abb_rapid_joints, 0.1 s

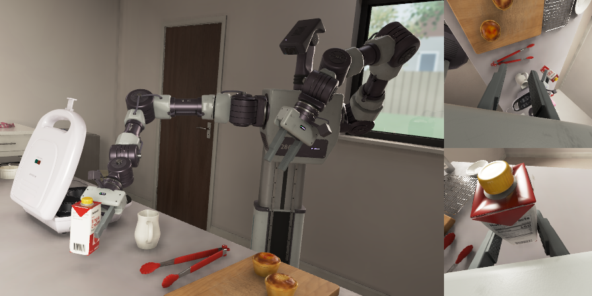R joints 84 96 -124 98 10 -14 -89, 485 -631 94, 83 -20 -51, -22 -98 3, 55. L joints 131 -2 -121 96 -26 23 -136, 494 -170 299, 13 -46 -88, 33 -82 47, 40. Torso joints 813. Camera 1408 -364 466, -99 7 -14, 5 100 8
T_ROB_R: MoveAbsJ [83.5,95.8,-124.3,97.8,10.1,-14.2,-89.1], vmax, fine, tool0;
T_ROB_R: g_MoveTo 54.5;
T_ROB_L: MoveAbsJ [131.5,-1.8,-120.5,95.5,-26.0,22.7,-135.9], vmax, fine, tool0;
T_ROB_L: g_MoveTo 40.0;
Set_torso [812.9];

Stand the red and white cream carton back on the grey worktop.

T_ROB_R: MoveAbsJ [80.1,93.5,-128.6,93.5,18.2,-15.6,-84.0], vmax, fine, tool0;
T_ROB_R: g_MoveTo 48.0;
T_ROB_L: MoveAbsJ [131.5,-1.7,-120.6,95.6,-26.0,22.7,-135.9], vmax, fine, tool0;
